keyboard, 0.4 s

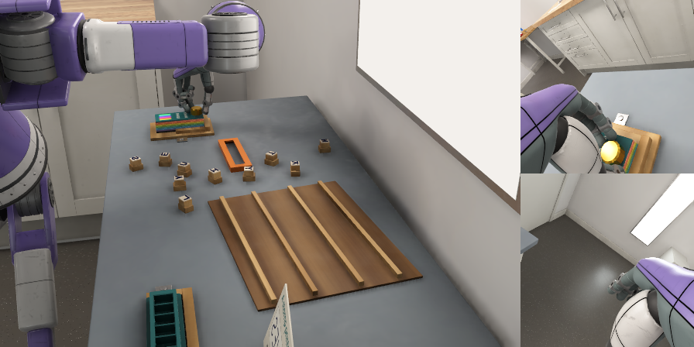R -513 251 656, 0 100 0, 18 0 -98, 96, tips 15 -12 123, 21 106 124, 4 106 125, -13 107 122. L -159 476 1356, 1 100 -1, 86 -1 -52, 30, tips 16 -25 125, 24 -69 125, 7 -69 125, -10 -40 66. Base. Camera 532, -1 43 90, 100 3 0

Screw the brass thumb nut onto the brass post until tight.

L> w1 q45
